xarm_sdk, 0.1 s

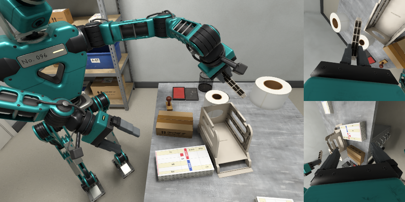R 471 74 182, 41 58 -71, -40 -58 -71, 94. L 549 454 284, 4 63 -77, -29 -73 -62, 20. Camera 787 -33 613, -62 44 -65, 63 77 -8
right.set_servo_cartesian([470.7, 73.9, 182.1, -134.9, -0.7, -35.0])
right.set_gripper_position(850)
left.set_servo_cartesian([549.2, 453.5, 284.0, -141.4, 8.6, -14.5])
left.set_gripper_position(180)

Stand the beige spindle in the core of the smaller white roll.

right.set_servo_cartesian([470.9, 73.9, 182.1, -134.9, -0.7, -35.0])
left.set_servo_cartesian([542.1, 463.0, 281.8, -140.9, 14.6, -20.4])
left.set_gripper_position(4)
